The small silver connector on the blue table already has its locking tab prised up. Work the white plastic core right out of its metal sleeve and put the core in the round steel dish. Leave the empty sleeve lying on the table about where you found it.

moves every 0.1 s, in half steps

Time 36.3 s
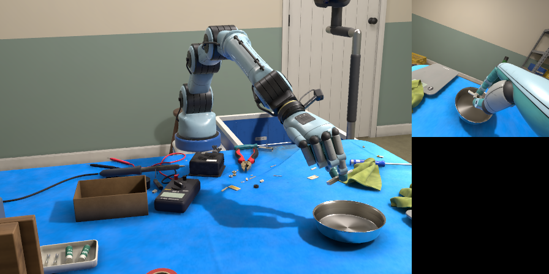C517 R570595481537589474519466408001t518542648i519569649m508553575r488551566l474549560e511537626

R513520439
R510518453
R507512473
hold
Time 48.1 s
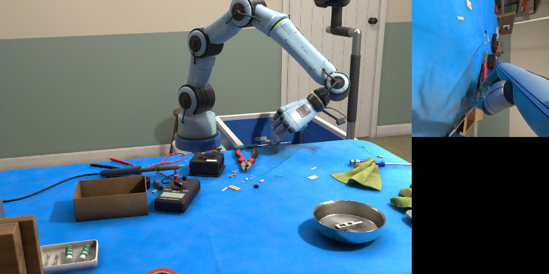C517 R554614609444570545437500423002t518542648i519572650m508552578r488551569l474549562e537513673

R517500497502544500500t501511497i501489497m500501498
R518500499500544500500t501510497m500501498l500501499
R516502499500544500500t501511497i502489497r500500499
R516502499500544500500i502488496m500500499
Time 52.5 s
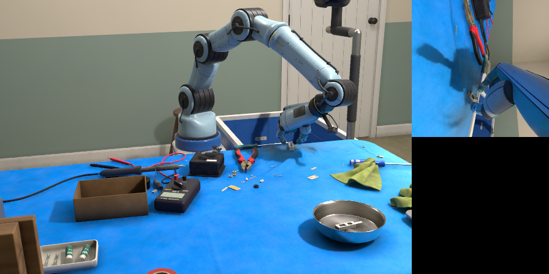C517 R567614611506578562400500510019t520529648i518582649m508552588r488547578l474546571e536523654

R502422511459500505500t499489500i500510500
R502420513459500505500t499489499i500511500
R501420514459500505500t499489500i500511500
R501422514457500504500t500489500i500511500
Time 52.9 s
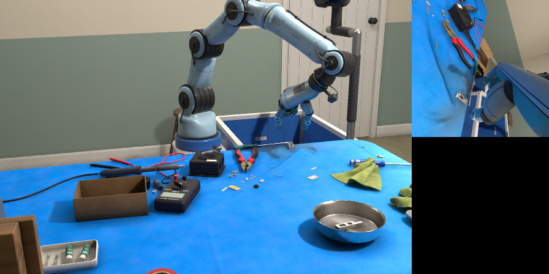C517 R567601612504591541400500510040t518516648i518596649m508552588r488547578l474546571e531511666

R501422514457500504500t500489500i500511500
R501424514459500505500t500489500i500511500
R501428514461500503500t500488500i500511500
R501434514465500504500t500488500i500510500
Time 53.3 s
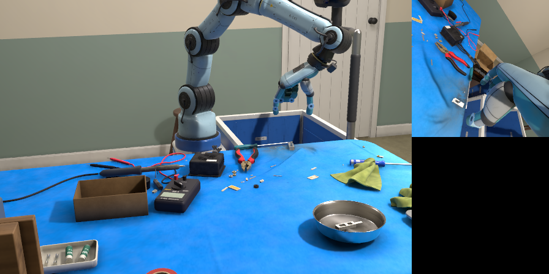C517 R568589613502598518400500510062t518501648i518611649m508552588r488547578l474546571e526502679

R500454510475500502500t500489500i500510500
R501476504487500502500t500490499i500510499
Rt500492499i500508499
hold
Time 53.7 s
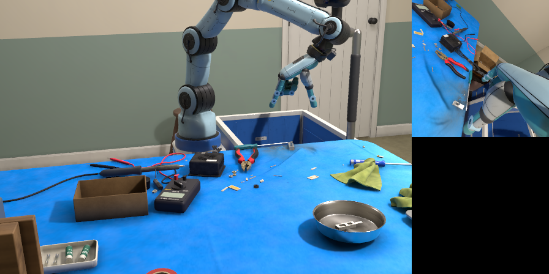C517 R568584614501599510400500510081t518488647i518623648m508552588r488547578l474546571e524499684

hold
hold
hold
hold
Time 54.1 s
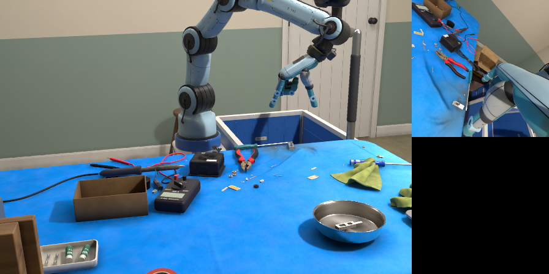C517 R568584614501599510400500510082t518487647i518623648m508552588r488547578l474546571e524499684

hold
hold
hold
hold
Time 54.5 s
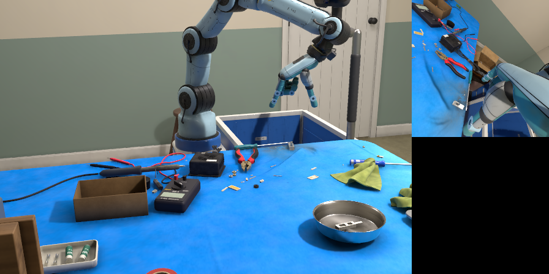C517 R568584614501599510400500510082t518487647i518623648m508552588r488547578l474546571e524499684

done
